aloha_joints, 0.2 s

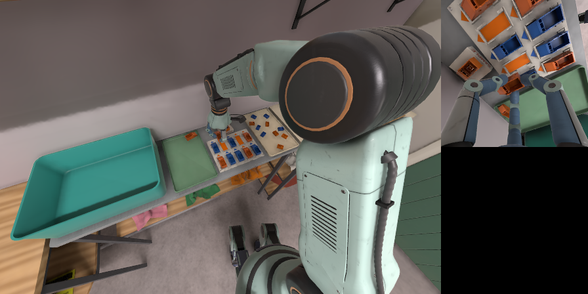R joints -22 22 94 -5 54 -114, 462 186 74, 0 0 -100, -75 67 0, 26, tips 0 -22 147, 18 10 147, -17 10 147. Torso joints 174. Camera 50 206 592, 56 -3 -83, -6 -100 0
[-0.381, 0.380, 1.639, -0.090, 0.944, -1.985, 0.18, 0.000, -0.022, 0.147, 0.018, 0.010, 0.147, -0.017, 0.010, 0.147, 0.174]

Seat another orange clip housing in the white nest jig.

[-0.281, 0.352, 1.695, -0.077, 0.913, -2.091, 0.07, 0.000, -0.017, 0.145, 0.012, 0.007, 0.144, -0.012, 0.007, 0.144, 0.174]
